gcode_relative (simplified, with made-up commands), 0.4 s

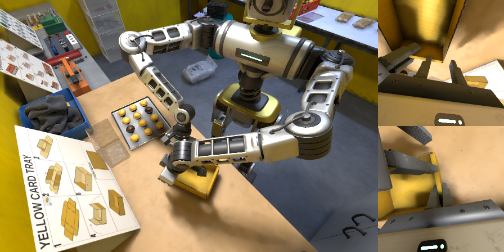R 448 -85 33, 46 8 -88, 18 -98 0, 9. L 514 -65 66, 8 -36 -93, 98 17 2, 44. Base. Camera 669 180 689, -47 -40 -79, -60 80 -4

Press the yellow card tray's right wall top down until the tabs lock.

T1 G91 G1 X0.1 Y-0.8 Z4.6 A0.0 B-0.3 C-0.1 S43.9
T2 G91 G1 X0.2 Y4.4 Z33.5 A0.0 B0.0 C0.0 S44.2
